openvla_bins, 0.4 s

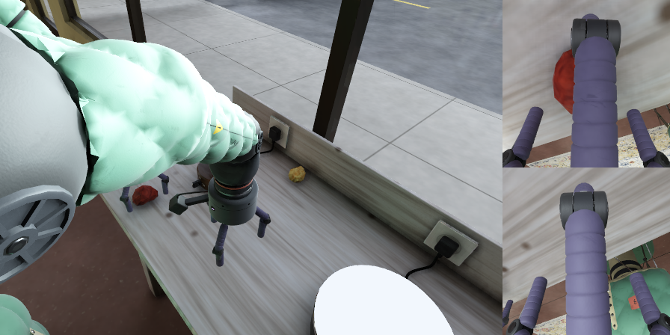R -38 140 593, -6 76 65, 66 52 -55, 102. L -288 75 812, -5 76 65, 65 52 -55, 102. Camera 622, 6 -76 -65

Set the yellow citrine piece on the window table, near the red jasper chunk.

143 141 115 128 128 128 255 135 107 109 131 128 122 255
